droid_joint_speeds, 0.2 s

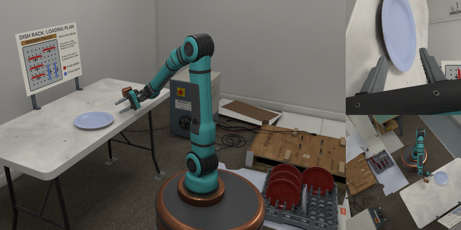R joints 19 1 132 82 69 -40, 630 22 809, 47 81 -34, 17 30 94, 52. Base. Camera -658 1268 1574, 53 -74 -42, -81 -59 0

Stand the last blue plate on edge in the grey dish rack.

[-0.08, 0.10, 0.03, 0.10, -0.07, -0.13, 0.53, 0.000, 0.000, 0.00]
